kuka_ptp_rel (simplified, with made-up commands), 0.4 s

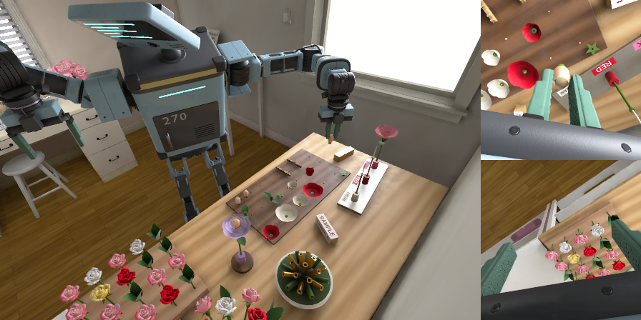R joints 25 122 17 119 129 -93 33, 320 -382 432, 0 0 -100, 0 100 0, 110. L joints 92 88 -72 110 90 -91 -1, 380 497 221, 0 -1 -100, 38 92 0, 19. Torso joints 465. Base. Camera 1011 -84 780, -74 23 -63, 37 93 -9

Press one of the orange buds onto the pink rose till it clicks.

L: PTP_REL {A1 2.02, A2 -3.23, A3 4.38, A4 -19.36, A5 -1.34, A6 -6.34, A7 -16.40}
L: GRIP(0.0)
